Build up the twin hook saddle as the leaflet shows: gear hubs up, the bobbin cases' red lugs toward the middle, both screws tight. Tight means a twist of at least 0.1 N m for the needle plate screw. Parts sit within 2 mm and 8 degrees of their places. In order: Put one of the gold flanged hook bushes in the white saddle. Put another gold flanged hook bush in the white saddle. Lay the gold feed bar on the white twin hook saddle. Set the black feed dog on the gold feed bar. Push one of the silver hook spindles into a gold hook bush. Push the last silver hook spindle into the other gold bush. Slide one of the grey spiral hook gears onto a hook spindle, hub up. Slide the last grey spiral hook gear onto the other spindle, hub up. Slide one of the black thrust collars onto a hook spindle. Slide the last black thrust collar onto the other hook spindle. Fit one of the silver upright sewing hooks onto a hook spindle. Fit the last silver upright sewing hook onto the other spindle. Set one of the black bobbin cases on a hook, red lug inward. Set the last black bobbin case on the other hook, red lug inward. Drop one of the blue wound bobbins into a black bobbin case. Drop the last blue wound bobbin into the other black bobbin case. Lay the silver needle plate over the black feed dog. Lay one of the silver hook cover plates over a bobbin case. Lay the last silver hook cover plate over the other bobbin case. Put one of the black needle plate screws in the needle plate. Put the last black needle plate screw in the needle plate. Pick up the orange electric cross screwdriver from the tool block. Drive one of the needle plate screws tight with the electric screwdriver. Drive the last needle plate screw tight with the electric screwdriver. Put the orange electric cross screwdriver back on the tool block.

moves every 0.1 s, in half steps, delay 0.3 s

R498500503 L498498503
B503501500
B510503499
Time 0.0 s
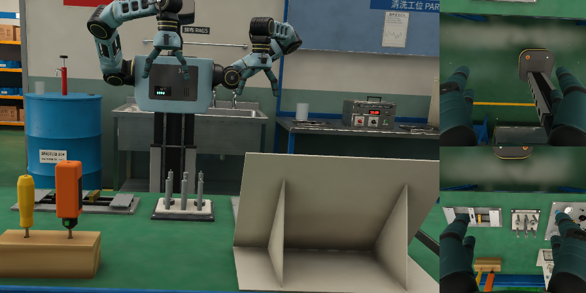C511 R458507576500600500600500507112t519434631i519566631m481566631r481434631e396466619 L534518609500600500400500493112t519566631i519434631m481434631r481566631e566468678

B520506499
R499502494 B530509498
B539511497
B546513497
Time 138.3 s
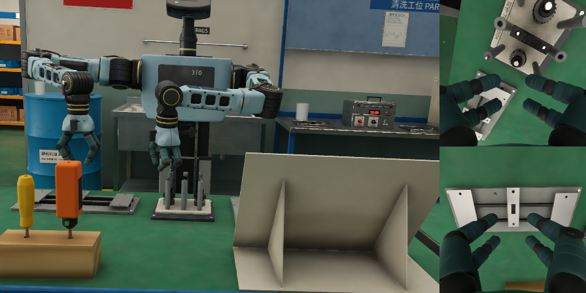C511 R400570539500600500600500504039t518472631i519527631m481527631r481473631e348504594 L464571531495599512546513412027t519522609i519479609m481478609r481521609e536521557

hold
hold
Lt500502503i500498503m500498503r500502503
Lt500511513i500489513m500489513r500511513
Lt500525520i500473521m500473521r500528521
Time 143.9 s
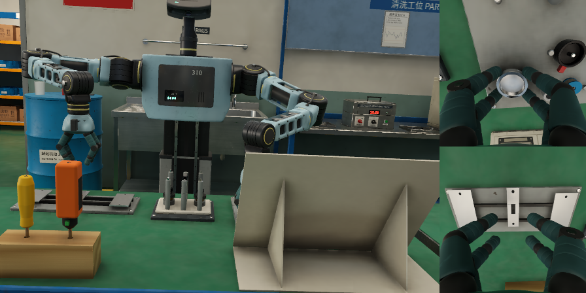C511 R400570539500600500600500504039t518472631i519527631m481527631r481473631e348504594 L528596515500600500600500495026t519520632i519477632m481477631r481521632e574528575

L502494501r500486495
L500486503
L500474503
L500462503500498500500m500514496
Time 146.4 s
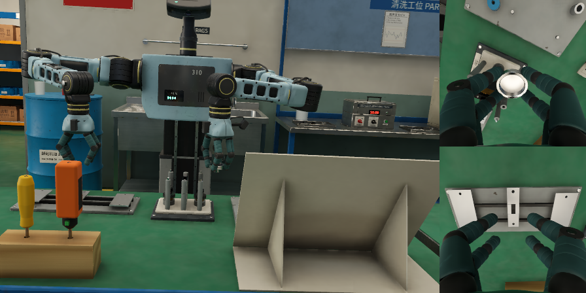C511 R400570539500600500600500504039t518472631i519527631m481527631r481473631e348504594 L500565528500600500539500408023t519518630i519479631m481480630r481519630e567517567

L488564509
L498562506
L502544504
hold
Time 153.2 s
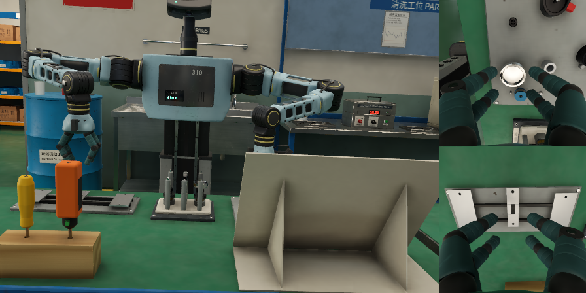C511 R400570539500600500600500504039t518472631i519527631m481527631r481473631e348504594 L536589556500600500507500400041t519529631i519472631m481471631r481529631e594518603

hold
L499500502
L497500500
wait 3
L500516503
L500532503
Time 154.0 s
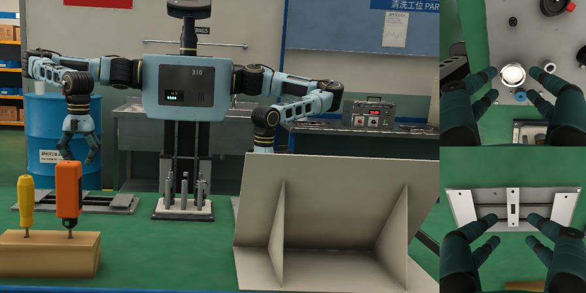C511 R400570539500600500600500504039t518472631i519527631m481527631r481473631e348504594 L536589556500600500507500400041t519529631i519472631m481471631r481529631e594518603

L500540503
L500536503
L502524501
hold
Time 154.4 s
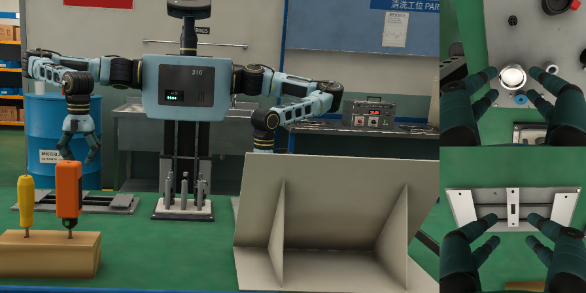C511 R400570539500600500600500504039t518472631i519527631m481527631r481473631e348504594 L536592556500600501507501400041t519529631i519472631m481471631r481529631e594518602

L500502503497500500500
hold
hold
hold
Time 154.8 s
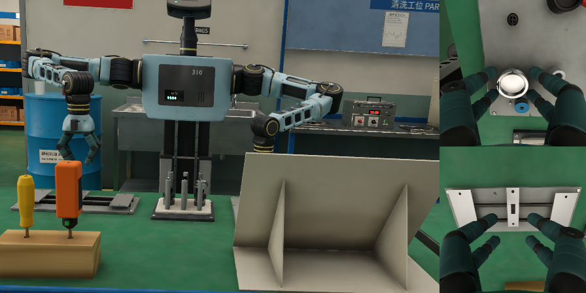C511 R400570539500600500600500504039t518472631i519527631m481527631r481473631e348504594 L536596555500600501507501400041t519529631i519472631m481471631r481529631e593520602

Lt499495500i500505500m500505500r500496500
hold
hold
Lt500495500i500505500m500505500r500496500
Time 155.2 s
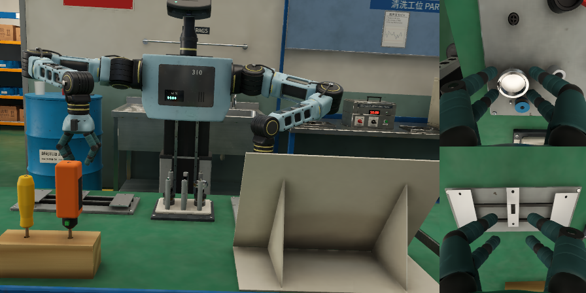C511 R400570539500600500600500504039t518472631i519527631m481527631r481473631e348504594 L536596556500600500507500400041t519529631i519472631m481471631r481529631e594520602

Lt500495500i500505500m500505500r500496500
hold
Lt500501500i500499500m500501500r500496500
Lt500499500i500501500r500501500
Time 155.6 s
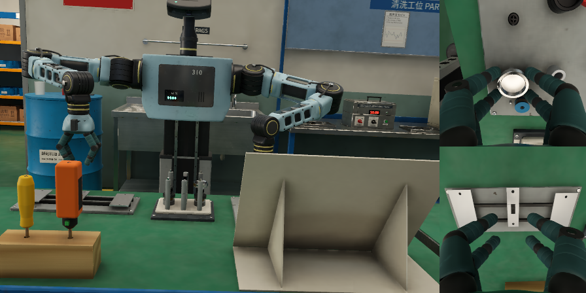C511 R400570539500600500600500504039t518472631i519527631m481527631r481473631e348504594 L536596556500600500507500400028t518522631i519478631m481478631r481523631e594520602

Lt500495499i500507498m500506498r500495499
Lt500491498i500512497m500511497r500491498
L502496501m500511497
L500486500t500493498r500491497
L500474500
L499462502
L500462503
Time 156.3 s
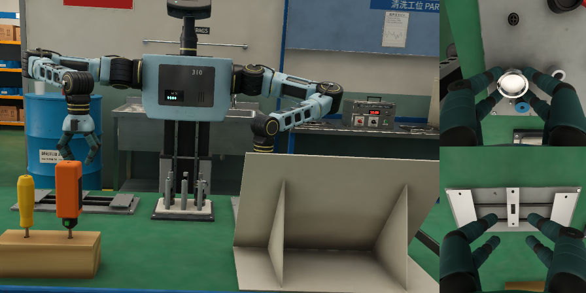C511 R400570539500600500600500504039t518472631i519527631m481527631r481473631e348504594 L536596556500600500507500400025t518521631i519480631m481479631r481521631e594520602

L500474503
Lt500492497i500512496m500512496r500490497
Lt500491497i500514495m500514496r500488496
Li500515495m500514495r500487496
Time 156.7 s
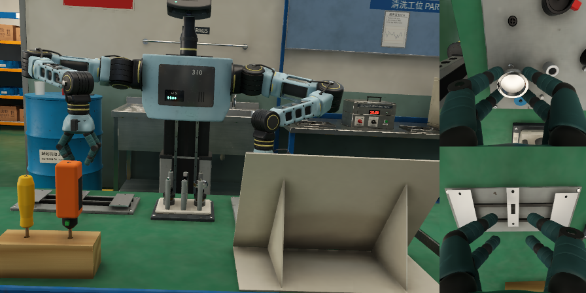C511 R400570539500600500600500504039t518472631i519527631m481527631r481473631e348504594 L536590556500600499507499400025t519520631i519480631m481480631r481521630e594518603

hold
L498496503
L486482499i500514495
L471466492
L441450481
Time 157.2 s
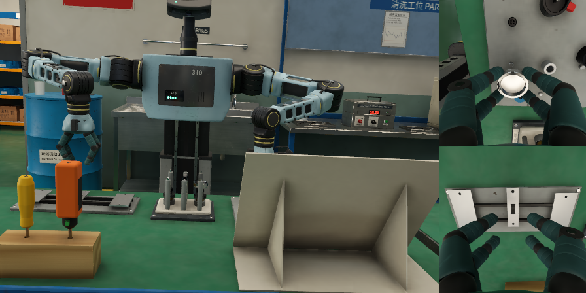C511 R400570539500600500600500504039t518472631i519527631m481527631r481473631e348504594 L536589555500600500507500400024t519520631i519480631m481480631r481521630e594518603

L413438472
L389428463e441502390
L377424459500502500500e426494381
L371422460
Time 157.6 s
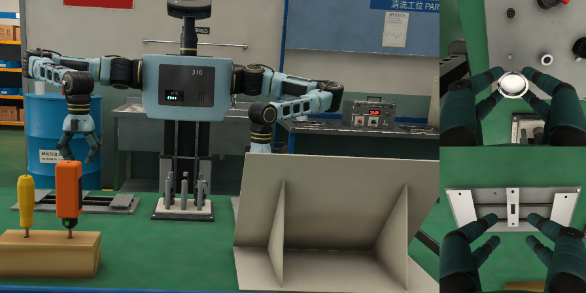C511 R401570539500600500600500504039t518472631i519527631m481527631r481473631e348504594 L532585554500600499507499400024t519520631i519480631m481480631r481521630e593518600

L369426460
L363442458500502500500
L357462456
L354480453
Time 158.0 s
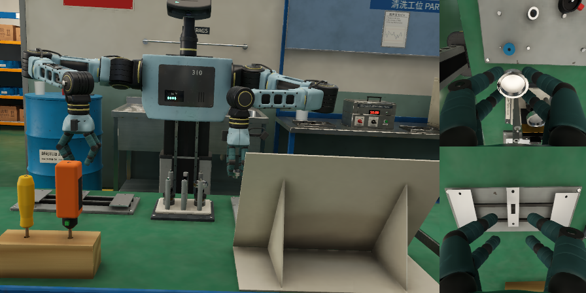C511 R400570539500600500600500504039t518472631i519527631m481527631r481473631e348504594 L513573547500600500506500400024t519520631i519480631m481480631r481521630e582518581

L355490454499502502500
L367500459
L386510466
L423532478
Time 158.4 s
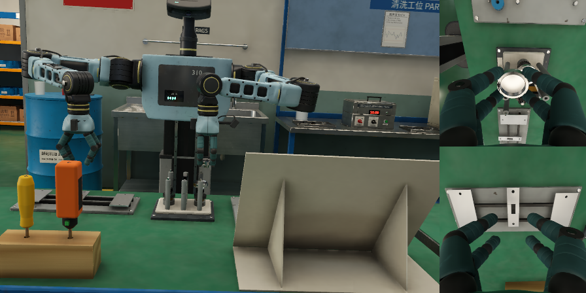C511 R400570539500600500600500504039t518472631i519527631m481527631r481473631e348504594 L490566540501600501505501400024t519520631i519480631m481480631r481521630e562517564

L457552487
L484562495
L497562498
L503544500
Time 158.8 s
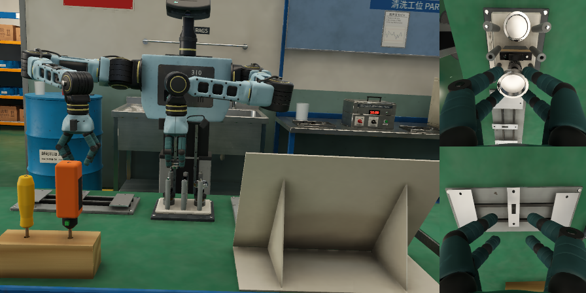C511 R400570539500600500600500504039t518472631i519527631m481527631r481473631e348504594 L470567533501600501504501400024t519520631i519480631m481480631r481521630e542517557

hold
L503508502
hold
hold
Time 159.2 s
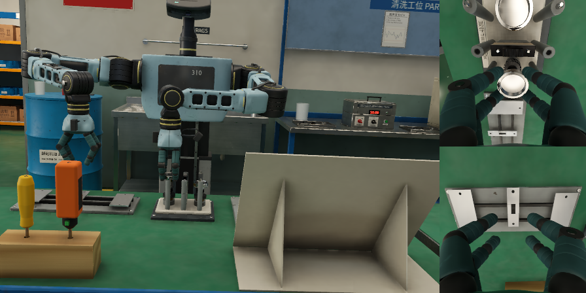C511 R400570539500600500600500504039t518472631i519527631m481527631r481473631e348504594 L467577532501600500504500400024t519520631i519480631m481480631r481521630e540522557

hold
hold
hold
L503498502
hold
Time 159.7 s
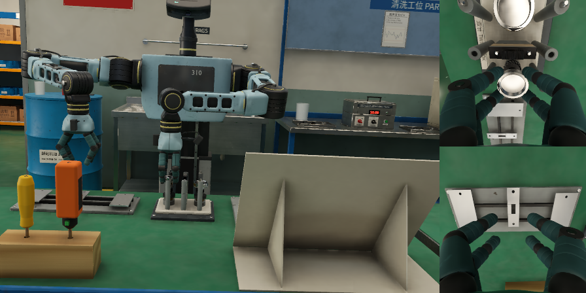C511 R400570539500600500600500504039t518472631i519527631m481527631r481473631e348504594 L468578532500600500504500400024t519520631i519480631m481480631r481521630e540522558

hold
L503502502
L503506502
L503510502
L502512501
L502512501
L500512503
hold
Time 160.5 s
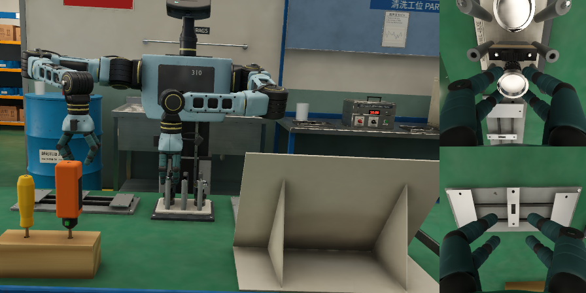C511 R400570539500600500600500504039t518472631i519527631m481527631r481473631e348504594 L468579532500600500504500400024t519520631i519480631m481480631r481521630e540522558

Li501514495m501513496r501487496
L503500502i501514495m501513496r501487496
Li501514495m501513496r501487496
Li501514495m501513495r501487495
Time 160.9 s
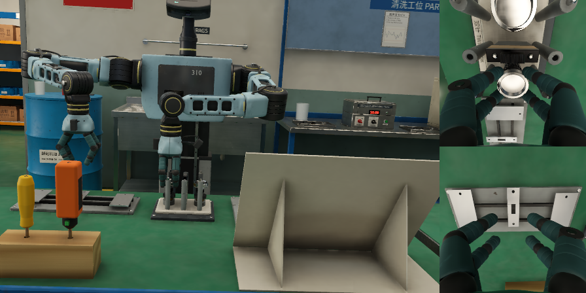C511 R400570539500600500600500504039t518472631i519527631m481527631r481473631e348504594 L468581532500600500504500400024t519520631i519480631m481480631r481521630e540523558

Li501514495m501514495r501487495
Li501514495m501514495r501487495
L500498503i501514495m501513496r501487496
Li501514495m501513496r501487496
Li501514495m501513496r501487496
Li501514495m501514495r501487496
Li501514495m502514495r501487496
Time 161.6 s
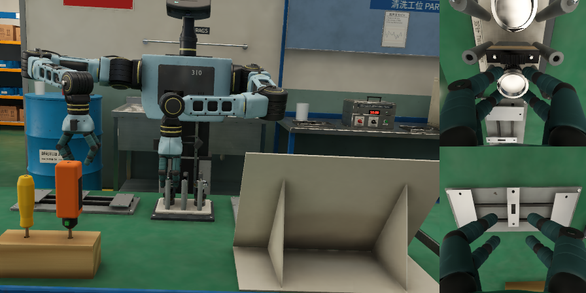C511 R400570539500600500600500504039t518472631i519527631m481527631r481473631e348504594 L468581532500600500504500400024t519520631i519480631m481480631r481521630e540523558

Li502514495m502514495r502487496
Li502514495m502514495r502487496
Lt499494498i501511496m501510497r501490497
Lt500498499i500504499m500503499r500497499
Lt500501500i500499500m500499500r500501500
Lt500503500i500497500m500497500r500503500
Lt500504500i500496500m500496500r500504500
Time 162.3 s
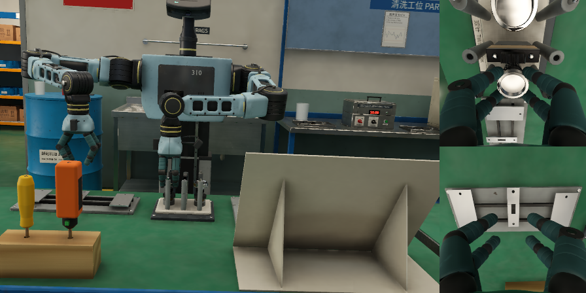C511 R400570539500600500600500504039t518472631i519527631m481527631r481473631e348504594 L468581532500600500504500400025t519521631i519480631m481480631r481521630e540523558

hold
Li500497500
Lt500501500m500498500
Lt500501500
Li500499500
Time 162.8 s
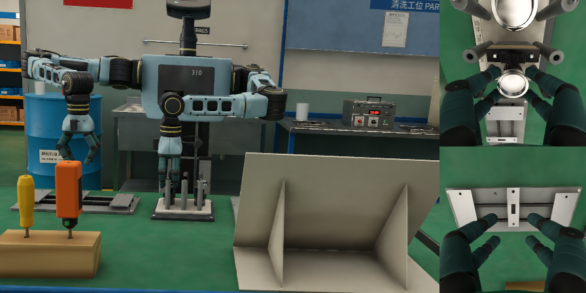C511 R400570539500600500600500504039t518472631i519527631m481527631r481473631e348504594 L468581532500600500504500400033t519525631i519476631m481476631r481525630e540523558

hold
Lr500501501
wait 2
L502474501t500499500i500503500m500502500r500498500
L506450502500502500500t500495499i500508498m500508498r500492498
L523430500500514500500t500499500i500502500m500502500r500497500
L545428498500532500500t500495499i500507498m500507498r500492498
L581446495500558500500t500500501i500501500m500501500r500499500
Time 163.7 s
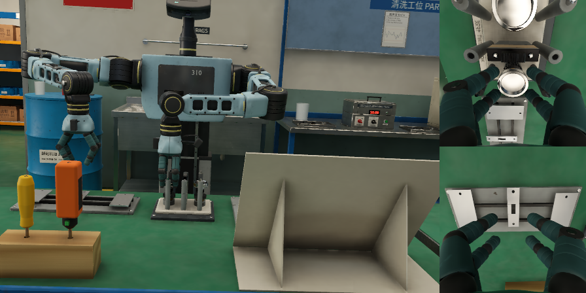C511 R400570539500600500600500504039t518472631i519527631m481527631r481473631e348504594 L468578532500600500504500400032t519525631i519476631m481476631r481525631e540522558

L611470491502580501500t500496500i500507499m500507499r500493499
L633488490500594500500t500501501i500497501m500497501r500503501
L641498489501600498500
L644502489501602498500
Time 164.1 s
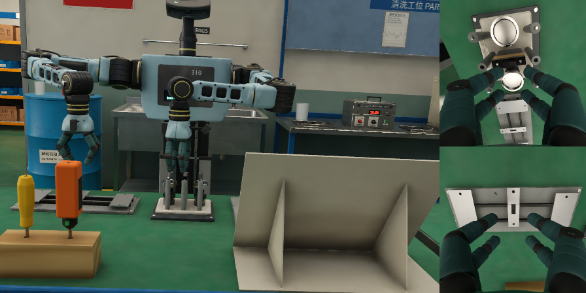C511 R400570539500600500600500504039t518472631i519527631m481527631r481473631e348504594 L478568531500600499478499402025t519522631i519481630m481481630r481519630e550517559

L644508489501602498500
L644526489501602498500m500499501
L641546489500602500500
L641562489500602500500
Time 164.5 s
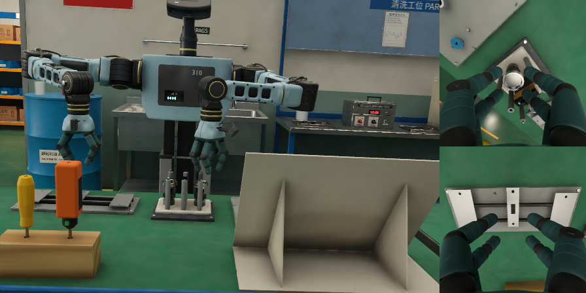C511 R400570539500600500600500504039t518472631i519527631m481527631r481473631e348504594 L498568529500600500434500425028t519522631i519478631m481478630r481522631e563516565

L641570489498602499500
L638572489498598499500
L631570492498594499500
L610560493498580499500
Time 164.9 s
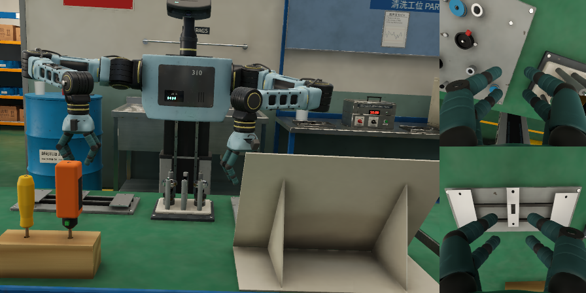C511 R400570539500600500600500504039t518472631i519527631m481527631r481473631e348504594 L521576527499600500404499474029t519523631i519478631m481477631r481522631e578517576

L586546494498564499500
L552528498498540499500
hold
hold
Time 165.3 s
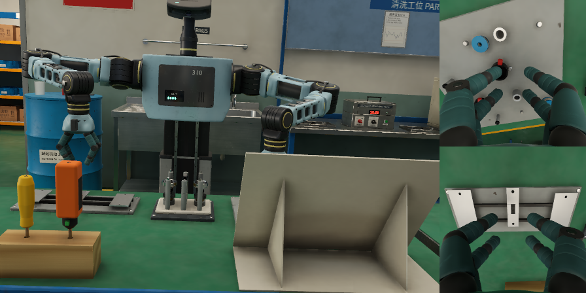C511 R401570539500600500600500504039t518472631i519527631m481527631r481473631e348504594 L543588525499600500404499528029t519523631i519478631m481477631r481523631e587519587

L502500501
hold
hold
L499516502
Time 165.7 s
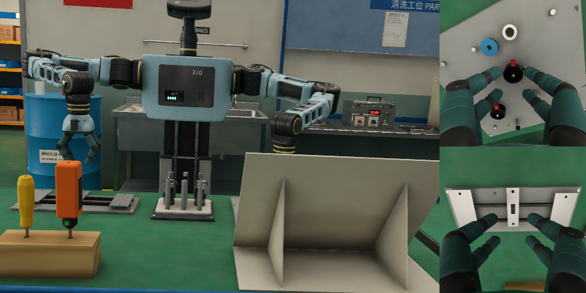C511 R400570539500600500600500504039t518472631i519527631m481527631r481473631e348504594 L547590525500600500407500536029t519523631i519478631m481477631r481523631e587519589

L497532500
L497540500
L500536500e491506488
L499522502500500500500
L500510503
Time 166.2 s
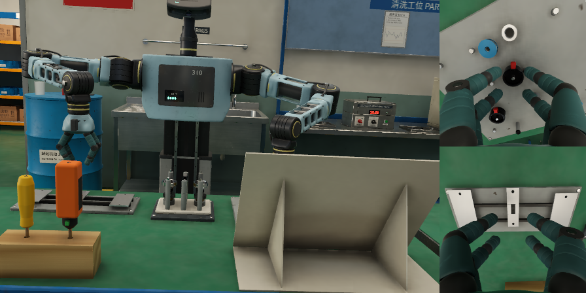C511 R400570539500600500600500504039t518472631i519527631m481527631r481473631e348504594 L547593525500600500407500536029t519523631i519478631m481477631r481523631e587520588

hold
L500500503
hold
hold
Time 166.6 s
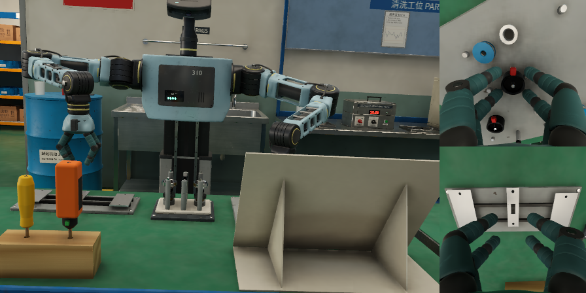C511 R400570539500600500600500504039t518472631i519527631m481527631r481473631e348504594 L546597525500600500407500536029t519523631i519478631m481477631r481523631e586521587

hold
hold
L499498502
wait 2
Lt500495500i500504500m500506500r500495500
hold
Lt500495500i500504500m500506500
Lt500495500i500504500m500506500r500495500
Lt500495500i500504500m500506500r500496500
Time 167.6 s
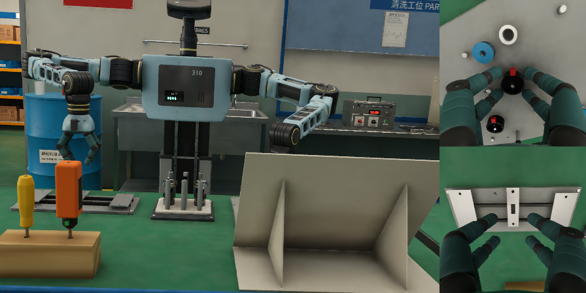C511 R400570539500600500600500504039t518472631i519527631m481527631r481473631e348504594 L546597525500600500407500536024t519519631i519480631m481481631r481520631e586521587

Lt500495500i500504500m500503500r500496500
Lt500495500i500504500m500500499r500500501
L499500502t500500499i500504500r500501500
Lt500498499i500501500m500503499r500499499
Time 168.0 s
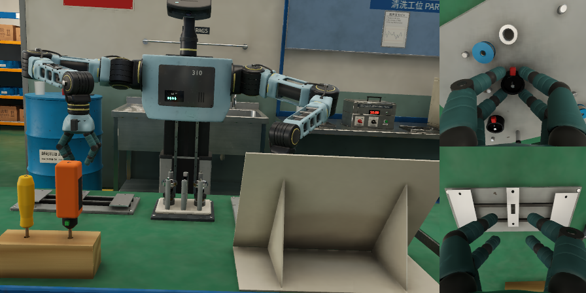C511 R400570539500600500600500504039t518472631i519527631m481527631r481473631e348504594 L546597525500600500407500536014t519514631i519484631m481485632r481516631e586521587

Lt500496498i500505498m500510497r500493497
Lt500492497i500509496m500514495r500488496
Lm500512496r500490497
L500494503t500495498i500506498m500509497r500494498
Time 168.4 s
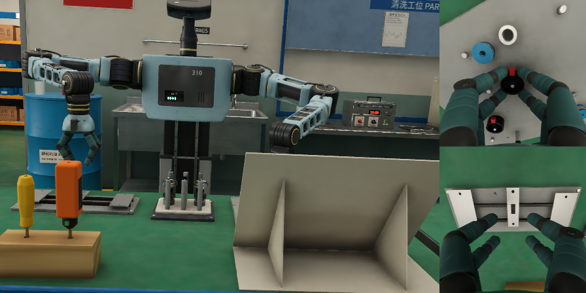C511 R400570539500600500600500504039t518472631i519527631m481527631r481473631e348504594 L546597525500600500407500536011t519513631i519486631m481485631r481515631e586521587

L500484503t499496499
L500472503
L499460502
L499462502
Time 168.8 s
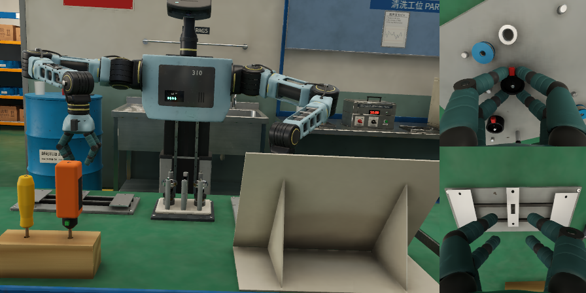C511 R400570539500600500600500504039t518472631i519527631m481527631r481473631e348504594 L546596525500600500407500536008t519511630i519487630m481487631r481513630e586521587

L499472502t500494498i500507498m500509497r500493498
Li500508497m500510496r500492497
Lt500493497i500509496m500512495r500490496
hold
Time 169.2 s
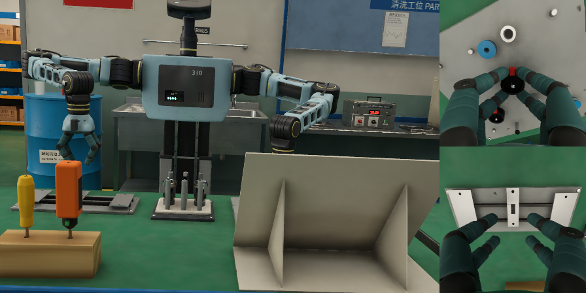C511 R400570539500600500600500504039t518472631i519527631m481527631r481473631e348504594 L546591525500600500407500536009t519512631i519487630m481487631r481513630e587519588

hold
L485484503500488500500t499494498m500511496
L465468506500474500500
L430450508500450500500
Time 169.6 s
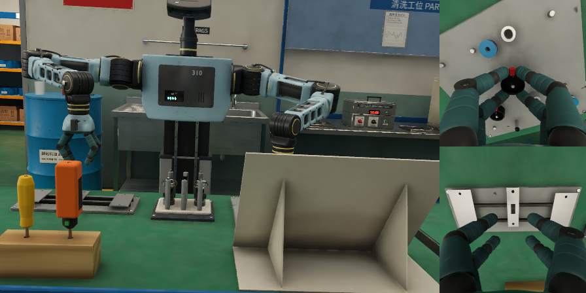C511 R400570539500600500600500504039t518472631i519527631m481527631r481473631e348504594 L546590525500600500407500536007t520511630i519488630m481488631r481513630e587519588

L399438512500428500500
L375428513500412500500
L365424516500402500500
L360424517500398500500
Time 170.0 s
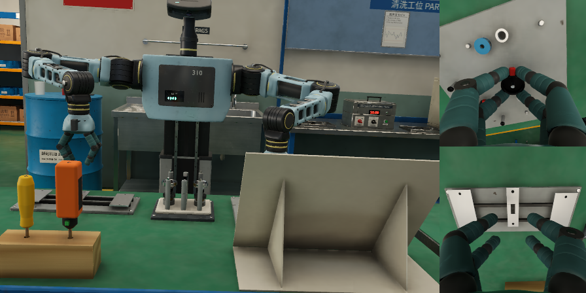C511 R401570539500600500600500504039t518472631i519527631m481527631r481473631e348504594 L537584525500600500401500514007t519511631i519488630m481488631r481513630e585518585

L361428518500398500500
L360444517500398500500e415488427
L360462517500398500500e406492431
L360480517500396500500e400496436
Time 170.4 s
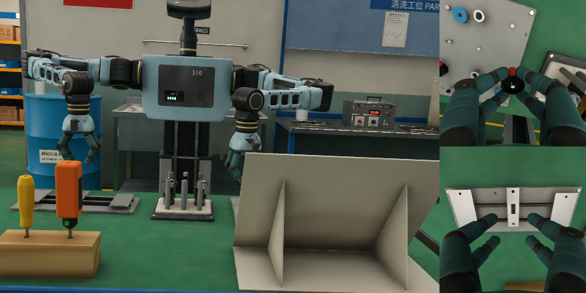C511 R400570539500600500600500504039t518472631i519527631m481527631r481473631e348504594 L517573527500600500406500466007t519511631i519488630m481488631r481513630e579517577

L360488517499396502500
L360492517499398502500
L364496517499402502500
L385510516499416502500
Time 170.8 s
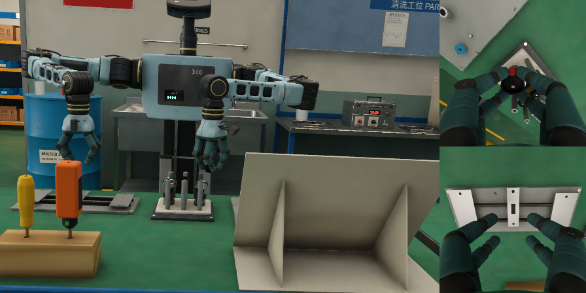C511 R400570539500600500600500504039t518472631i519527631m481527631r481473631e348504594 L491567530501600500447501415007t519511631i519488630m481488631r481513630e559515563

L413528513499434502500
L450546509499460502500
L478556505
L496544502
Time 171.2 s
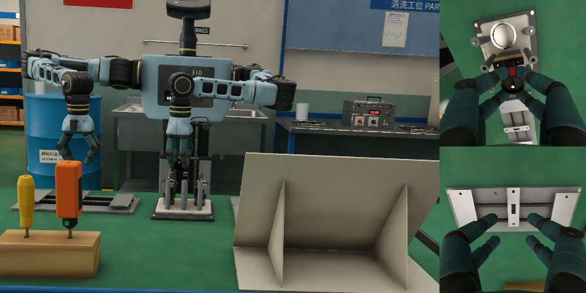C511 R400570539500600500600500504039t518472631i519527631m481527631r481473631e348504594 L471568532501600500494500400007t519511631i519488630m481488631r481513630e542517557

hold
hold
L503500502499500502500
hold
